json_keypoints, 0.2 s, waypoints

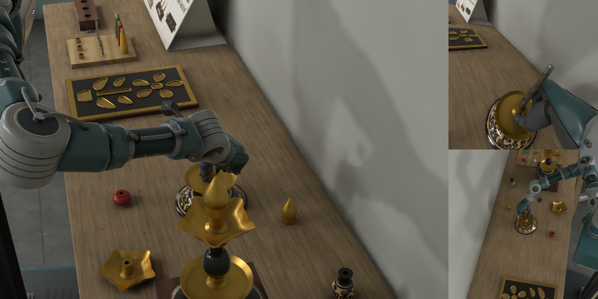R 467 -188 81, -22 23 -95, 70 71 0, 10, tips 16 29 125, 16 62 126, 6 45 63, -10 43 56, -22 42 51. Base. Camera 402 -1246 888, 7 81 -58, 100 -8 0
{"arm": {"points": [493.5, -214.9, 194.4, 456.5, -198.3, 80.5, 477.5, -177.2, 80.6], "thumb": [16.0, 28.7, 124.5], "index": [16.2, 61.9, 125.6], "middle": [6.4, 45.0, 63.0], "ring": [-10.1, 43.0, 55.7], "little": [-22.0, 42.1, 50.5]}, "base": [0.0, 0.0, 0.000]}

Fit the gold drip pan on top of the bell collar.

{"arm": {"points": [496.3, -218.6, 214.6, 458.5, -202.4, 100.7, 481.5, -179.6, 100.9], "thumb": [16.0, 26.7, 124.5], "index": [16.2, 63.9, 125.6], "middle": [6.3, 45.1, 62.9], "ring": [-10.2, 43.3, 55.6], "little": [-21.3, 41.2, 51.2]}}
